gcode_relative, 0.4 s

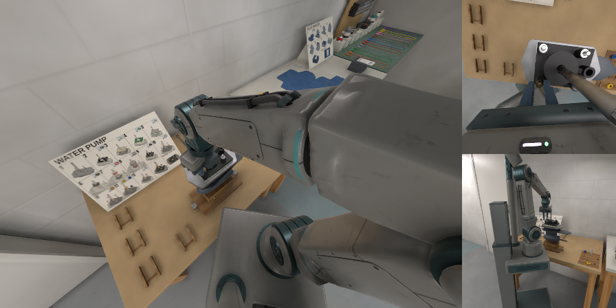R 222 283 313, 4 10 -99, 89 -45 -1, 19. Base. Head 9 55. Camera -5 161 740, 57 9 -82, 15 -99 0

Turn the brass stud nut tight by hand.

G91 G1 X-0.6 Y0.7 Z-1.2 A0.0 B0.1 C-35.1 S9.4
